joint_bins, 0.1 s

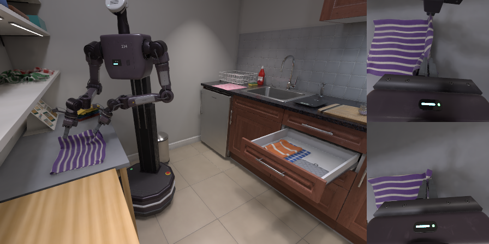R joints -18 23 -17 112 35 -74 49, 405 -302 865, 32 -29 -90, -83 -55 -12, 4. L joints -6 9 -64 99 17 -47 -12, 311 -163 865, 43 -50 -75, -83 -55 -12, 3. Torso joints 850. Base. Camera 1211 607 1356, -90 -18 -39, -19 98 -2

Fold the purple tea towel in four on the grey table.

132 131 124 127 131 125 129 4 128 128 131 130 125 126 129 3 128 128 128 128
